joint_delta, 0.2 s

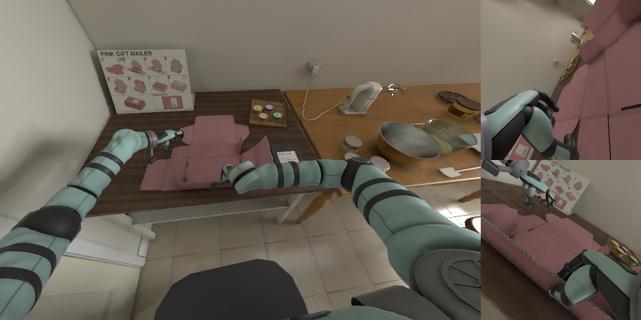R joints 60 39 -71 112 48 -86 123, 466 -25 42, -1 28 -96, 100 -5 -3, 0, tips 14 26 103, 17 35 101, 4 37 102. L joints 56 32 -34 55 102 -45 -47, 683 149 57, 33 -21 -92, -52 77 -36, 29, tips 13 -11 91, 13 -68 92, 5 -36 62. Torso joints 215. Base. Head -11 43. Camera 152 -15 580, 60 -14 -79, -19 -98 3

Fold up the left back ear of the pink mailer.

R492494493486488512496500t504536481i498486490m501492495 L533505459457461480582499t500500500i500500500m500500500 T499 B500500500 E501500
